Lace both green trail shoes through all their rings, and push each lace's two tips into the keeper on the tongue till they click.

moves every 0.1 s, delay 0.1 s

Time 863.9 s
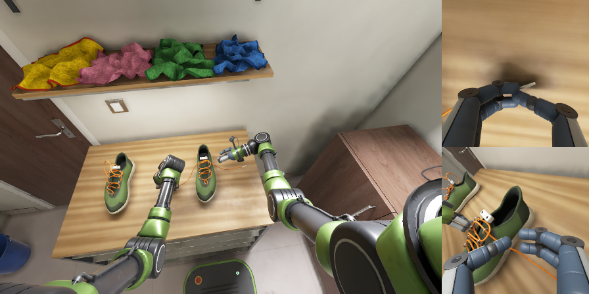C553 R498697382427564524555535576010t500486630i512513631m488513630e551642299 L434721350505600504401505487000t500504627i512497630m488499629e445651265

L518457519520494469500i500508496
L520454522523493465500t500492494i500508495m500507496
L522456522523493463500t500491494i500509495
L524458522523494462500m500508495
L526462521522495461500
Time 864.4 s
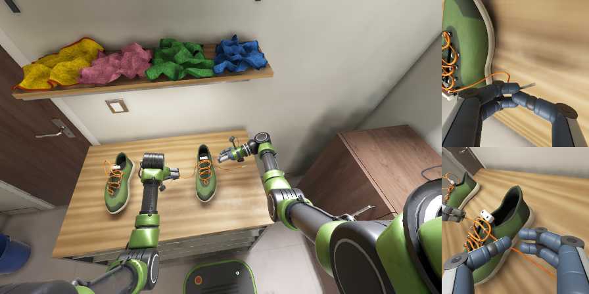C553 R498697382427564524555535576010t500486630i512513631m488513630e551642299 L443704359544584532415550487000t500504627i512497630m488499629e441653257

L528465520522495460500
L529469519522496460500t500490493
L530471519521496460500
L531475518521497460500
L532477518520498459500
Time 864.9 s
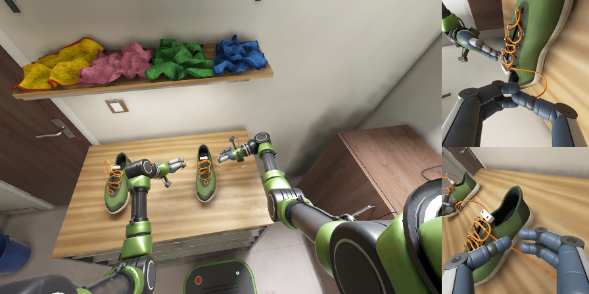C553 R498697382427564524555535576010t500486630i512513631m488513630e551642299 L456690368576536554455589504000t500503627i512497630m488499629e439654252

L532481519518498463500
L534486521515499469500
L534492522511499478500
L532498520
L525501516
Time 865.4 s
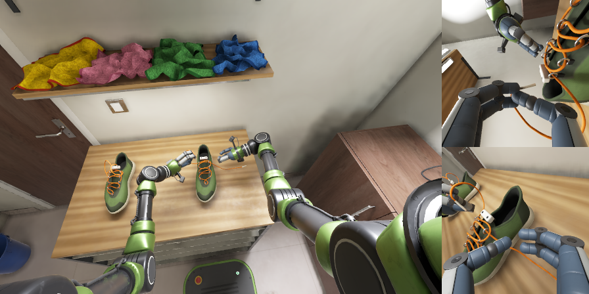C553 R498697382427564524555535576010t500486630i512513631m488513630e551642299 L469682377580488558497597524000t500503627i512497630m488499629e439654255

hold
L507501503
hold
hold
hold
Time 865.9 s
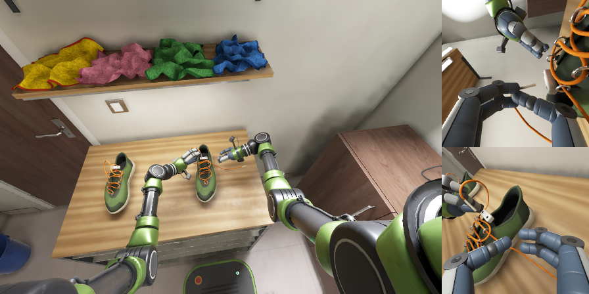C553 R498697382427564524555535576010t500486630i512513631m488513630e551642299 L474683380580485558499597525000t500503627i512497630m488499629e440653259

L500499499503500503500
L501499499506499506500
L501499498508499508500
L501500498509498509500
L501499498509498509500
L501499499509498509500
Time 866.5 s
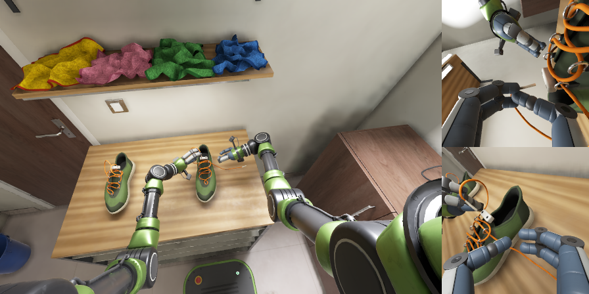C553 R498697382427564524555535576010t500486630i512513631m488513630e551642299 L475683380580487558492594532000t500503627i512497630m488499629e440653258

L501499499507499506500
hold
hold
hold
hold
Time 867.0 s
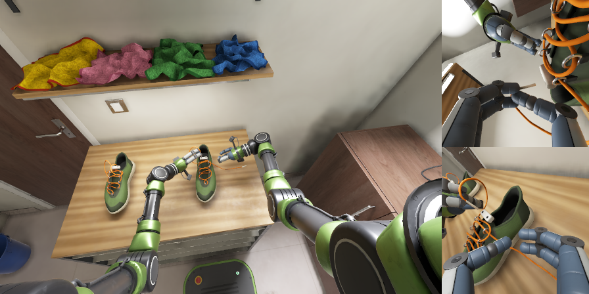C553 R498697382427564524555535576010t500486630i512513631m488513630e551642299 L475683380581488558484590540000t500503627i512497630m488499629e441653256

L498504498501499500500
L497507498502499500500
L497508498
hold
hold
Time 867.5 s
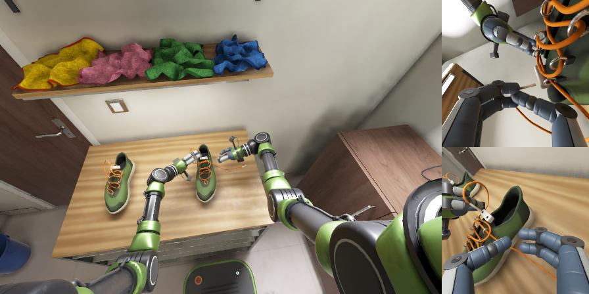C553 R498697382427564524555535576010t500486630i512513631m488513630e551642299 L474685379580487559484590541000t500503627i512497630m488499629e441653256

hold
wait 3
L501500499500501499500
L501501499
L501503499
L500504499
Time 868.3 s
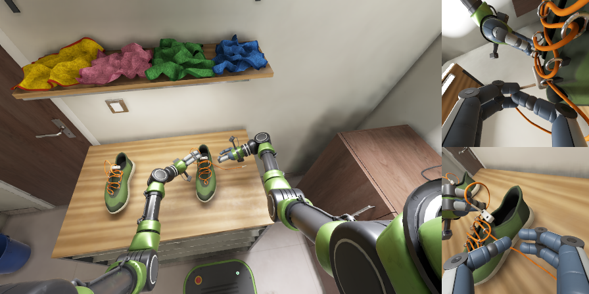C553 R498697382427564524555535576010t500486630i512513631m488513630e551642299 L474686379580487558485590542000t500503627i512497630m488499629e441653257

L500504499
hold
Lt500492495i500508495m500506496
Lt500495498i500505497m500504498
Lt500497499i500504498m500503499
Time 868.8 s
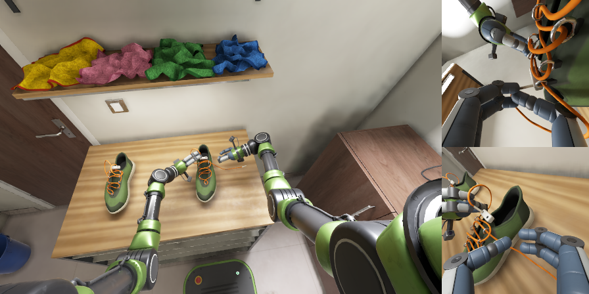C553 R498697382427564524555535576010t500486630i512513631m488513630e551642299 L474687380580487558485590542000t500503627i512497630m488499629e440653257

hold
Lt500496498
Li500505497
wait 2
L500501499m500504497
L500502499
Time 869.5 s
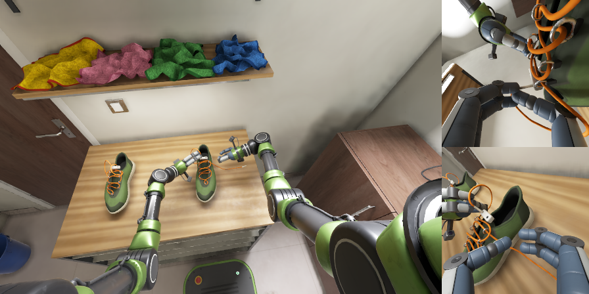C553 R498697382427564524555535576010t500486630i512513631m488513630e551642299 L475687380580487558485590542000t500504628i512497631m488499631e441653257

L500504499
L500505499t500494496i500506496m500505496
L500505499t500493495i500508495m500506496
L500506498t500492495m500507496
L500507498t500492494i500510494m500508495
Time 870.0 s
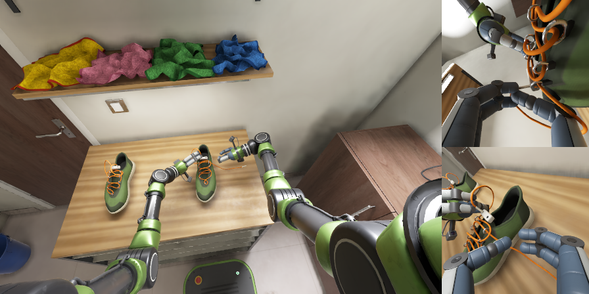C553 R498697382427564524555535576010t500486630i512513631m488513630e551642299 L474688380580486558485590542000t500503628i512496631m488499630e440653258

L500507498t500491493i500511493m500509494
L500505499t500491493i500512493m500510494
hold
L500500498
L500497498i500512492
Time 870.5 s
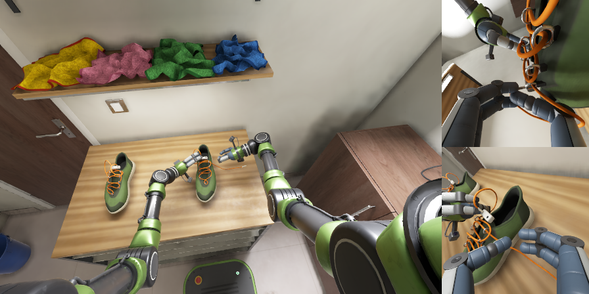C553 R498697382427564524555535576010t500486630i512513631m488513630e551642299 L474690380580486558485590542000t500501626i512496632m488499630e440653259

L500496498
L500496498
hold
L500497499
hold
